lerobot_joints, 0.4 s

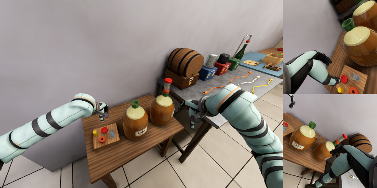R joints 35 55 -1 144 117 -150 115, 385 -256 1041, 0 0 -100, 100 0 0, 81, tips 13 -10 103, 18 89 104, 3 90 105. L joints 59 46 -47 110 71 -98 84, 528 115 943, 0 0 -100, -98 20 0, 48, tips 13 -10 105, 18 -70 105, 4 -73 105. Torso joints 250. Base. Camera 144 -16 1387, 77 -14 -63, -17 -99 2
{"right_j1.pos": 34.5, "right_j2.pos": 54.9, "right_j3.pos": -0.6, "right_j4.pos": 144.1, "right_j5.pos": 117.5, "right_j6.pos": -150.2, "right_j7.pos": 115.0, "right_grip.pos": 100, "right_thumb_x.pos": 12.6, "right_thumb_y.pos": -10.3, "right_thumb_z.pos": 103.3, "right_index_x.pos": 17.8, "right_index_y.pos": 89.0, "right_index_z.pos": 104.3, "right_middle_x.pos": 3.4, "right_middle_y.pos": 89.6, "right_middle_z.pos": 105.3, "left_j1.pos": 59.0, "left_j2.pos": 45.8, "left_j3.pos": -47.2, "left_j4.pos": 110.2, "left_j5.pos": 70.9, "left_j6.pos": -98.2, "left_j7.pos": 84.0, "left_grip.pos": 60, "left_thumb_x.pos": 12.8, "left_thumb_y.pos": -10.4, "left_thumb_z.pos": 104.9, "left_index_x.pos": 17.7, "left_index_y.pos": -70.1, "left_index_z.pos": 105.3, "left_middle_x.pos": 3.5, "left_middle_y.pos": -72.9, "left_middle_z.pos": 105.3, "t1.pos": 249.7, "forward.pos": 0.0, "left.pos": 0.0, "turn_left.pos": 0.0}

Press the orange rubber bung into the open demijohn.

{"right_j1.pos": 34.6, "right_j2.pos": 54.9, "right_j3.pos": -0.7, "right_j4.pos": 144.1, "right_j5.pos": 117.5, "right_j6.pos": -150.2, "right_j7.pos": 115.0, "right_grip.pos": 100, "right_thumb_x.pos": 12.6, "right_thumb_y.pos": -10.3, "right_thumb_z.pos": 103.3, "right_index_x.pos": 17.8, "right_index_y.pos": 89.0, "right_index_z.pos": 104.3, "right_middle_x.pos": 3.4, "right_middle_y.pos": 89.6, "right_middle_z.pos": 105.3, "left_j1.pos": 47.0, "left_j2.pos": 48.8, "left_j3.pos": -48.0, "left_j4.pos": 107.3, "left_j5.pos": 59.4, "left_j6.pos": -78.9, "left_j7.pos": 66.4, "left_grip.pos": 65, "left_thumb_x.pos": 12.8, "left_thumb_y.pos": -6.8, "left_thumb_z.pos": 104.8, "left_index_x.pos": 17.7, "left_index_y.pos": -71.9, "left_index_z.pos": 105.4, "left_middle_x.pos": 3.5, "left_middle_y.pos": -72.6, "left_middle_z.pos": 105.3, "t1.pos": 249.7, "forward.pos": -0.1, "left.pos": 0.0, "turn_left.pos": 0.0}
